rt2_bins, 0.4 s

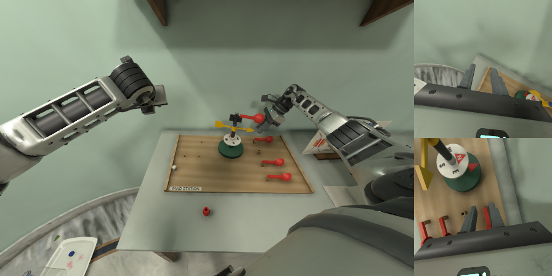R 485 -504 109, 22 40 -89, 88 -47 0, 28. L 590 -51 301, 75 -13 -65, -17 -98 0, 35. Base. Head -26 43. Camera 115 -36 546, 66 -32 -68, -43 -90 0

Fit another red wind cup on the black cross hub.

0 121 118 105 120 133 132 190 128 128 128 128 128 128 174 128 128 128 128 128
